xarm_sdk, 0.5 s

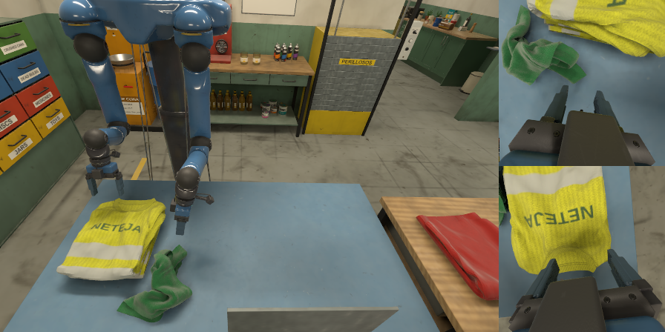R 439 -86 973, 30 5 -95, 17 -99 0, 94. L 522 248 936, 19 -17 -97, -97 -19 -15, 51. Base. Camera 1014 539 1690, -76 -7 -65, -13 99 5
right.set_servo_cartesian([439.2, -85.6, 973.2, 180.0, -17.9, 9.8])
right.set_gripper_position(850)
left.set_servo_cartesian([522.2, 248.1, 936.1, -171.0, -11.7, -80.8])
left.set_gripper_position(457)
base.move(0.0, 0.0, 0.0)

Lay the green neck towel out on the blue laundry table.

right.set_servo_cartesian([438.5, -85.6, 973.2, 180.0, -17.9, 9.8])
left.set_servo_cartesian([539.5, 235.7, 886.2, -177.2, -4.0, -80.4])
base.move(0.0, -0.1, 0.0)
